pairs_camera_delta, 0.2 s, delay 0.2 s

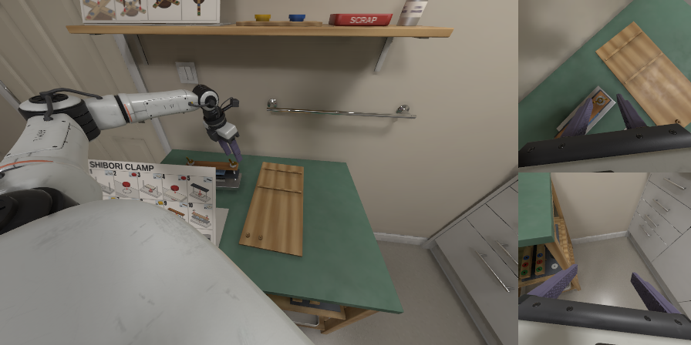R 483 492 334, 38 13 92, 85 35 -40, 128. L -105 -71 709, 20 56 80, 74 45 -50, 58. Base. Head 42 42. Camera 1378, 0 -74 -67

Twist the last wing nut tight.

R: position x=+0 y=+0 z=+0 | L: position x=+32 y=-18 z=-65 rotation rx=-0.1 ry=-0.1 rz=+0.1 | base forward=+0 left=+0 turn_left=+0.0 | head pan=-0.1 tilt=+0.0
